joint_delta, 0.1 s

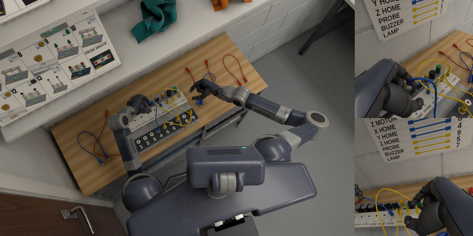R joints 71 67 -107 108 66 -23 58, 483 -103 211, 2 76 -65, 100 -2 1, 11, tips 15 28 124, 15 66 126, 6 43 74, -10 41 66, -21 39 60. L joints 21 17 -17 102 38 -82 7, 495 109 181, -7 -52 -85, -99 14 0, 11, tips 15 -28 124, 15 -66 126, 6 -43 74, -10 -41 66, -22 -39 60. Torso joints 639. Base. Camera -8 133 1444, 31 -10 -95, -30 -96 1

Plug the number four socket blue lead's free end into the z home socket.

R500500500500499500500499t500500500i500500500m500500500r500500500l500500500 L503456494567394503549501t500500500i500500500m500500500r500500500l500500500 B500500500
